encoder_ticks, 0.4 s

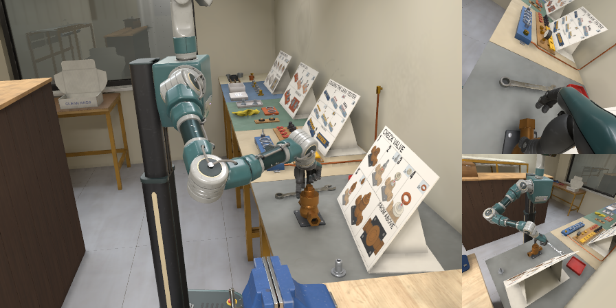R joints 29 55 -43 113 81 -65 -39, 428 -129 80, 0 0 -100, 22 98 0, 59, tips 26 13 124, 24 87 126, 6 87 125, -10 40 66, -21 39 60. Torso joints 752. Base. Camera 366 -1406 684, -12 93 -34, 99 11 -6
2379,2676,1564,3335,2973,1313,1605,59,26,13,124,24,87,126,6,87,125,-10,40,66,-21,39,60,752,0,0,2048

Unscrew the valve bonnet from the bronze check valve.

2367,2718,1595,3294,3043,1313,1523,73,18,-1,124,24,87,126,6,87,125,-10,40,67,-21,39,60,752,0,-1,2048
